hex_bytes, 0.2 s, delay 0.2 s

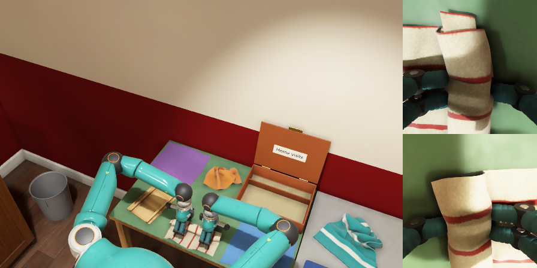R 41 1337 851, -1 100 0, -41 0 -91, 36, tips 0 -28 129, 12 25 130, -12 25 130. L -64 1338 899, 0 100 0, 43 -1 91, 36, tips 0 28 129, 12 -26 129, -12 -25 129. Base. Camera 1336, 0 66 75, 100 0 0

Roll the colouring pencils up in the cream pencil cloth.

800800800800800800D5C800800800800800800800800800800800800800800800D57800800800800800800800800800800800800
